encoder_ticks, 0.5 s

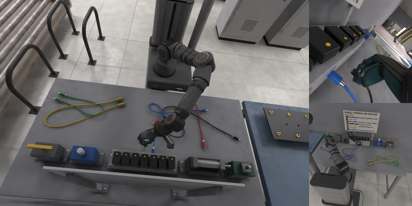R joints -47 64 -69 85 25 53 79, 564 -71 56, 12 0 -99, 3 -100 0, 10, tips 13 28 104, 20 51 105, 4 51 104. Torso joints 538. Base. Camera 804 -96 825, -52 6 -85, -7 99 11
1516,2775,1266,3014,2330,2656,2943,10,13,28,104,20,51,105,4,51,104,538,0,0,2048

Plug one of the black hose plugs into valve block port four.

1566,2800,1283,2930,2333,2679,2947,0,14,45,97,18,42,102,5,43,100,538,0,0,2048
